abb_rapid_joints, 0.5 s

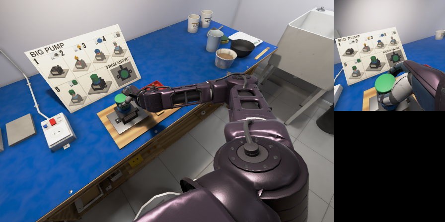R joints 54 58 -76 121 10 -55 137, 536 -133 138, 45 63 -63, 81 -58 0, 46, tips 12 9 105, 20 67 105, 5 68 105, -8 35 47, -18 35 43. Torso joints 627. Base. Camera 110 -47 580, 48 -36 -80, -60 -80 0
MoveAbsJ [54.4,57.8,-75.9,121.1,9.5,-55.1,136.8], vmax, fine, tool0;
g_MoveTo 45.7;
Set_thumb [12.2,9.3,104.7];
Set_index [19.8,67.4,105.1];
Set_middle [5.4,67.7,105.4];
Set_ring [-8.1,35.4,47.2];
Set_little [-18.3,34.7,43.0];
Set_torso [626.9];
Set_base [0.0,0.0,0.0];

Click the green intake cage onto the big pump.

MoveAbsJ [52.3,57.1,-75.9,119.7,7.0,-54.0,137.7], vmax, fine, tool0;
g_MoveTo 30.7;
Set_thumb [13.6,21.9,103.8];
Set_index [19.4,60.7,104.6];
Set_middle [5.2,61.8,104.4];
Set_ring [-8.2,35.1,47.3];
Set_little [-18.0,34.7,42.9];
